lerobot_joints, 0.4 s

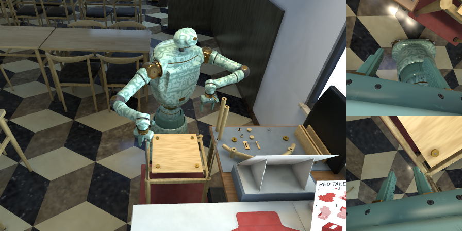R joints 29 66 -9 99 114 -128 113, 439 -493 866, 0 0 -100, 82 57 0, 36. L joints 93 31 -101 131 106 -100 -63, 343 94 846, 1 0 -100, -25 -97 0, 80. Torso joints 261. Base. Camera 1355 -957 1976, -62 45 -65, 56 83 5
{"right_j1.pos": 28.7, "right_j2.pos": 65.9, "right_j3.pos": -9.4, "right_j4.pos": 98.7, "right_j5.pos": 114.2, "right_j6.pos": -128.4, "right_j7.pos": 113.0, "right_grip.pos": 33, "left_j1.pos": 93.2, "left_j2.pos": 31.5, "left_j3.pos": -100.8, "left_j4.pos": 130.5, "left_j5.pos": 105.6, "left_j6.pos": -100.0, "left_j7.pos": -63.2, "left_grip.pos": 72, "t1.pos": 261.4, "forward.pos": 0.0, "left.pos": 0.0, "turn_left.pos": 0.0}

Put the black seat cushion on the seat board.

{"right_j1.pos": 28.9, "right_j2.pos": 65.8, "right_j3.pos": -9.6, "right_j4.pos": 98.6, "right_j5.pos": 114.2, "right_j6.pos": -128.5, "right_j7.pos": 113.1, "right_grip.pos": 33, "left_j1.pos": 93.1, "left_j2.pos": 31.6, "left_j3.pos": -100.8, "left_j4.pos": 130.4, "left_j5.pos": 105.6, "left_j6.pos": -100.0, "left_j7.pos": -63.4, "left_grip.pos": 72, "t1.pos": 261.4, "forward.pos": 16.4, "left.pos": 35.2, "turn_left.pos": -2.3}
